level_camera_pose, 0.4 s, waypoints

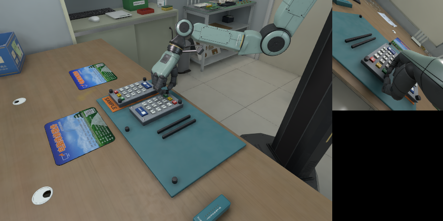R -11 483 741, -2 100 0, -71 -1 -71, 5, tips 22 39 129, 24 73 131, 8 53 89, -13 48 79. Base. Camera 522, -2 62 78, 100 2 0
R497621435498600500429499429005t500500500i500500500m500500500r500500500 B500500500

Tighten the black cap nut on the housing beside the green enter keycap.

R497621435499600498484498401005
